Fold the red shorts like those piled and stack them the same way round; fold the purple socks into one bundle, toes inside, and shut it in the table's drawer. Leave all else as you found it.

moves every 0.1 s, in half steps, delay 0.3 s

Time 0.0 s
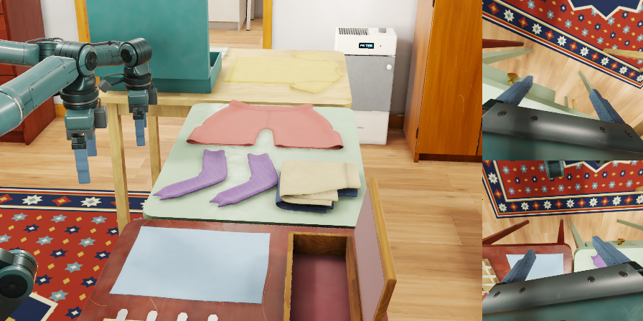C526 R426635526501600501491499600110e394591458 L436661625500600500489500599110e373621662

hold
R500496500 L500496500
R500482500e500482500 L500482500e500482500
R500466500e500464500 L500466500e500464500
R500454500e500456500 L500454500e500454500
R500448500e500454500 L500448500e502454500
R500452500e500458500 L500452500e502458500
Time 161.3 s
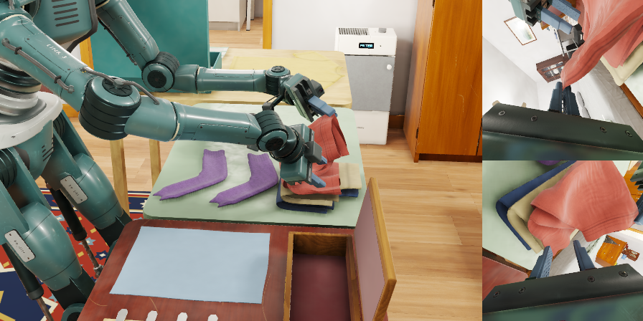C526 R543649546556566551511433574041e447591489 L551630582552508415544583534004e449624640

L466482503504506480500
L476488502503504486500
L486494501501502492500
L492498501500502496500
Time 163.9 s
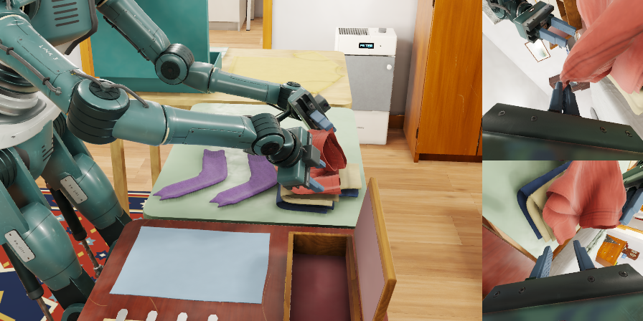C526 R541647537556566551511433574041e443590483 L549635570534501406554582520004e459616633

L510506503502496506500
L518512505507492509500
L525518506509488513500
L529524510511484517500
L531526514516484519500
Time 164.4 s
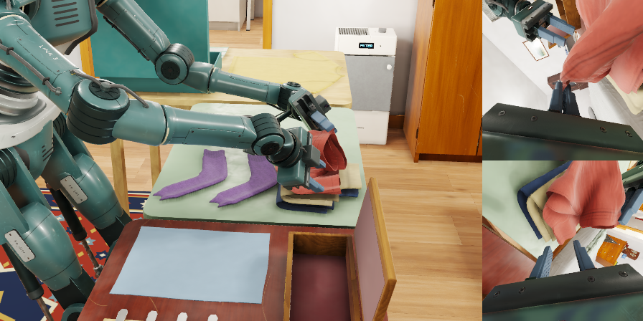C526 R541647537556566551511433574041e443590483 L550635571535503406552583522004e459616633

L527528518518482519500
L526530520520480519500
L522532522521482516500
L520532523523482514500
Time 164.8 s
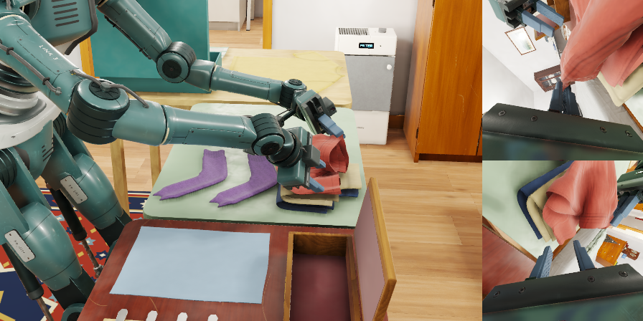C526 R541647537556566551511433574041e443590483 L556640573544515411539586534004e460615633

L518536521523484516500
L514536519523488516500
L511534517521490516500
L509530515519490515500
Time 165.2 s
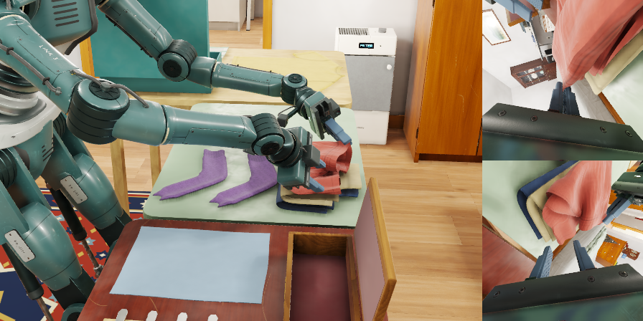C526 R541647537556566551511433574041e443590483 L561647577552534422522583551004e460615636

L507522511513492509500
L502516506508496505500
L500508502
hold
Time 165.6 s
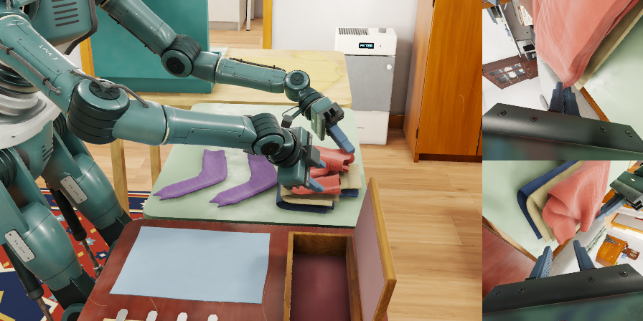C526 R541647537556566551511433574041e443590483 L564654581553552433508575565004e463612637

hold
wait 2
L500494500498500498500
R502502500 L500484500494502494500e495506512
R504504500500502500500 L496470498489504489500e489512519
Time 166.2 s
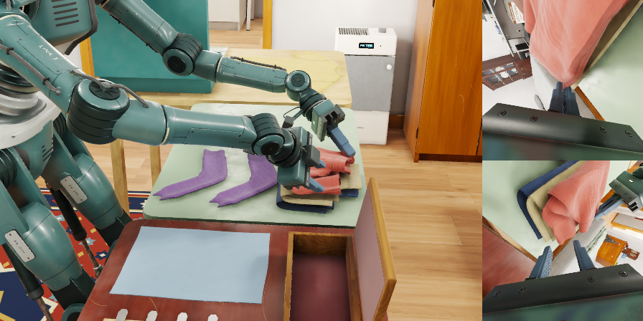C526 R541647537556566551511433574041e443590483 L564656582553556436505573568004e464611637

R508508501500504498500 L492460497485506485500
R510508503 L488450499480506481500
R510510501500502498500 L484444499478508478500
R510510501500504498500 L478444500478512474500
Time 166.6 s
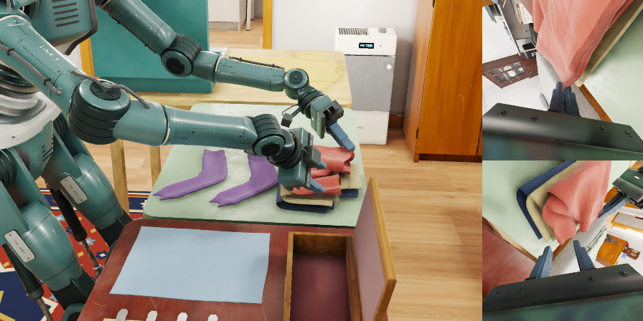C526 R542647537556565550512433574041e444590484 L563651582555549432511577563004e462613639

R510510503500504498500 L472448500482514473500
R512510501500504498500 L466452501484514473500
R512508501500504496500 L462452503484514471500
R510510501500504496500 L456456503488514471500
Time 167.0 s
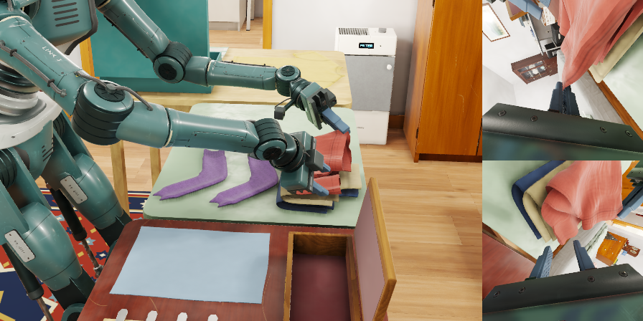C526 R544649538558565549512433573041e445592486 L559640582556528422529582550004e457618642

R510510501500504498500 L454460502494512472500
R510508501 L454466502498510474500
R508506501498502498500 L458472503498510478500
R506506500 L468482503499508484500
